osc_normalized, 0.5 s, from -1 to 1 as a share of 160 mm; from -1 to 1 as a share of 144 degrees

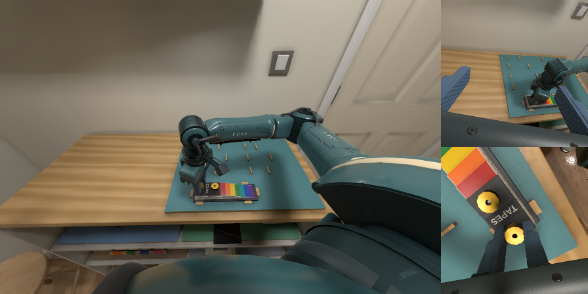R 381 -133 67, 1 0 -100, -61 79 -1, 22. L 343 134 422, 63 -66 -41, -72 -70 3, 110. Base. Head -31 40. Camera 102 -43 467, 66 -39 -64, -51 -86 0

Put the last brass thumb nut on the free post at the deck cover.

[-0.003, 0.000, 0.004, 0.003, -0.002, -0.441, 0.83, 0.000, 0.000, 0.000, 0.000, 0.000, 0.000, -1.00, 0.000, 0.000, 0.000, 0.000, 0.000]
